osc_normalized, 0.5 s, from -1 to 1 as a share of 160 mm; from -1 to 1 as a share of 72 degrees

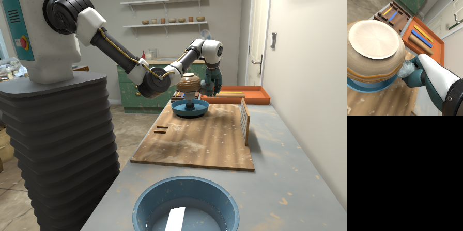R 508 -394 120, -19 -5 -98, 91 37 -19, 0, tips 17 46 121, 22 59 125, 4 55 125, -13 51 122, -28 54 109. Base. Camera -405 -890 412, 73 58 -36, 60 -80 -5

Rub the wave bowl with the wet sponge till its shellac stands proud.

[0.170, 0.100, -0.020, 0.014, 0.008, 0.122, 1.00, 0.000, 0.000, 0.000, 0.000, 0.000, 0.000, 0.000, 0.000, 0.000, 0.000, 0.000, 0.000, 0.000, 0.000, 0.000, -0.003, -0.001, 0.001]
